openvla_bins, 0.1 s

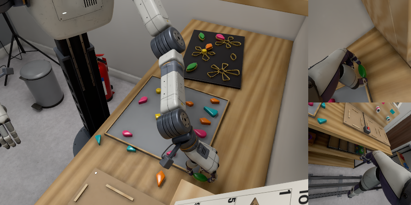R -498 98 797, 2 69 73, 60 58 -56, 96, tips 15 -12 123, 21 106 124, 4 106 125, -13 107 122, -28 104 102. L 147 231 716, 2 69 72, -91 -28 29, 29, tips 15 -16 124, 15 -76 126, 6 -44 69, -10 -40 61, -21 -40 55. Base. Camera 724, -2 -69 -73

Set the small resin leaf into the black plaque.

128 128 128 128 128 128 255 128 128 128 128 128 128 128 128 128 128 128 128 128 128 128 134 118 130 128 121 121 39 128 128 128 128 128 128 128 128 128 128 128 128 128 128 127 128 128 128
